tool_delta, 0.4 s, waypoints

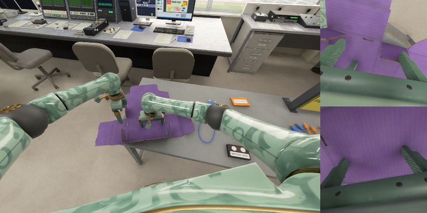R -48 611 332, 0 100 0, -99 0 -15, 109. L -216 540 363, 0 99 -14, -12 13 98, 110. Base. Head -11 53. Camera 626, 0 79 61, 100 0 0

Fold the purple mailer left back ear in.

R500500510500501500501 L501453491502500500500 B500500500
